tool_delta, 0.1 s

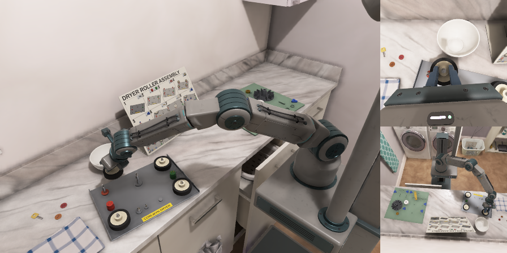R -328 706 731, -45 81 37, 62 -1 78, 25. Base. Camera 821, -2 59 81, 100 4 0

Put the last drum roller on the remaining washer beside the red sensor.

R500455504503500497475 B500500500
